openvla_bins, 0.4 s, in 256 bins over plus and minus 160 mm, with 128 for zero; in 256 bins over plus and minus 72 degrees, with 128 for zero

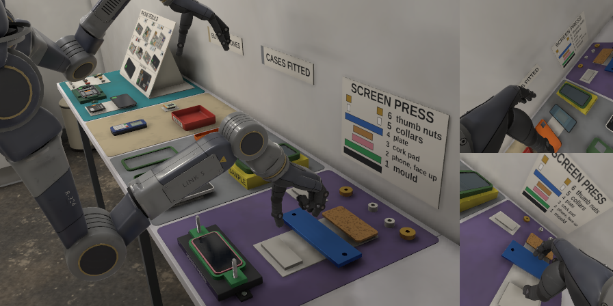R 132 121 965, 8 89 44, 89 -26 38, 62, tips 15 8 125, 24 85 125, 7 85 125, -10 40 66, -22 39 59. L -68 -261 1221, 9 90 43, -99 14 -8, 96, tips 15 12 123, 21 -106 124, 4 -106 125, -13 -107 122, -28 -104 102. Base. Camera 610, -9 -89 -44

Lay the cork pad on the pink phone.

197 114 144 128 128 128 164 128 128 128 128 128 128 128 128 128 128 128 128 128 128 128 128 128 128 128 128 128 255 128 128 128 128 128 128 128 128 128 128 128 128 128 128 128 128 128 128
